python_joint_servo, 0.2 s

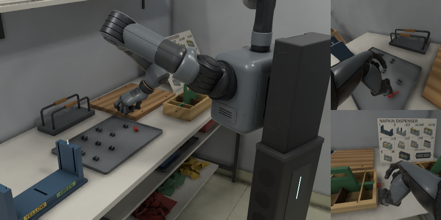R joints 6 80 -17 95 -72 38 -170, 555 -304 106, 2 57 -82, 100 -7 -2, 17, tips 17 23 107, 26 69 109, 6 44 75, -13 40 66. L joints 114 66 -123 119 -113 76 -15, 507 238 101, 38 -9 -92, -17 -99 3, 17, tips 17 -23 108, 26 -70 109, 6 -44 75, -13 -40 67. Torso joints 603. Base. Camera -656 914 708, 73 -55 -41, -60 -80 1
right.servo_j([0.104, 1.400, -0.293, 1.666, -1.248, 0.671, -2.966])
right.gripper.move(0.017)
right.move_thumb(0.017, 0.023, 0.107)
right.move_index(0.026, 0.069, 0.109)
right.move_middle(0.006, 0.044, 0.075)
right.move_ring(-0.013, 0.040, 0.066)
left.servo_j([1.983, 1.160, -2.154, 2.072, -1.974, 1.332, -0.267])
left.gripper.move(0.017)
left.move_thumb(0.017, -0.023, 0.108)
left.move_index(0.026, -0.070, 0.109)
left.move_middle(0.006, -0.044, 0.075)
left.move_ring(-0.013, -0.040, 0.067)
torso.move(0.603)
base.move(0.000, 0.000, 0.000)

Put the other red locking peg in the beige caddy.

right.servo_j([-0.038, 1.338, -0.137, 1.688, -1.155, 0.672, -2.997])
right.gripper.move(0.021)
right.move_thumb(0.017, 0.020, 0.107)
right.move_index(0.026, 0.073, 0.109)
right.move_middle(0.006, 0.044, 0.074)
left.servo_j([1.908, 1.060, -2.142, 2.033, -1.928, 1.324, -0.277])
left.gripper.move(0.015)
left.move_thumb(0.017, -0.024, 0.108)
left.move_index(0.026, -0.069, 0.109)
left.move_middle(0.006, -0.044, 0.074)
left.move_ring(-0.013, -0.040, 0.068)
base.move(0.000, 0.000, 0.001)
